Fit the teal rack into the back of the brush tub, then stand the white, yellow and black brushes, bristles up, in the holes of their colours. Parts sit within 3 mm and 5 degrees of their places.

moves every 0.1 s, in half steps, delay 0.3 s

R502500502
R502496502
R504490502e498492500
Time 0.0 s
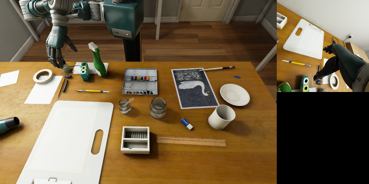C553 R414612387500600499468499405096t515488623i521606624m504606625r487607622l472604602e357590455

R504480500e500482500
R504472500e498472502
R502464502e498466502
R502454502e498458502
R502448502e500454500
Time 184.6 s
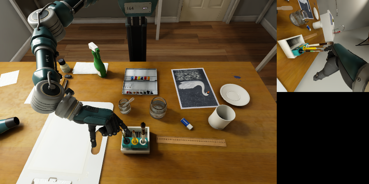C553 R474620294529579446594487531071t515488623i515606624m506543574r490540566l478539560e415574386

R506502506
R504498508
R504498508
R504498508
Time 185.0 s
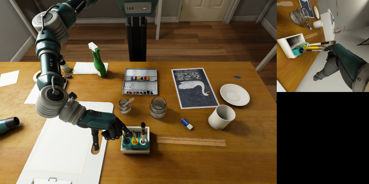C553 R475622293529579446594487531071t515488623i515606624m506543574r490540566l478539560e416575385

R506498508
hold
R504498506
hold
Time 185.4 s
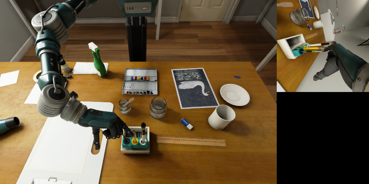C553 R476622294529579446594487531071t515488623i515606624m506543574r490540566l478539560e415575386

R504498508
hold
hold
hold
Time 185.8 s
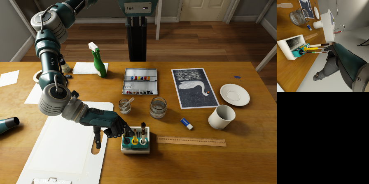C553 R476622294529579446594487531071t515488623i515606624m506543574r490540566l478539560e414575386

hold
hold
hold
hold
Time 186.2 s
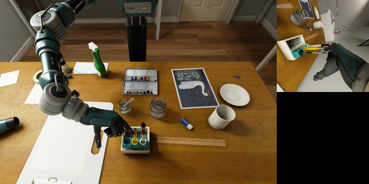C553 R477622295529579446594487531071t515488623i515606624m506543574r490540566l478539560e414575386

hold
hold
R502500504
R504500504
R504500506
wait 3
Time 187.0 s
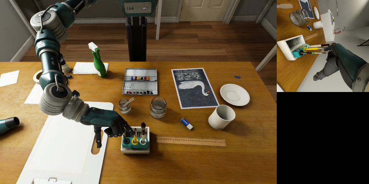C553 R477622295529579446594487531071t515488623i515606624m506543574r490540566l478539560e414575386

R502498502
R500498500
R498498500
R496498498
hold
R500498500
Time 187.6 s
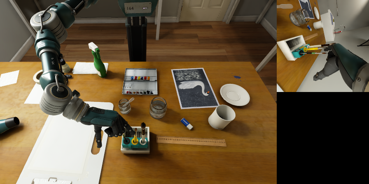C553 R477622295529579446594487531071t515488623i515606624m506543574r490540566l478539560e414575386

hold
hold
hold
hold
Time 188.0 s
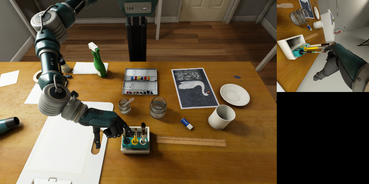C553 R476622294529579446594487531071t515488623i515606624m506543574r490540566l478539560e415575386

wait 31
R498492508
R497486512500502500500
R491478518498506500500
R487474525500510500500
R479468527500518500500
R474470531500524500500
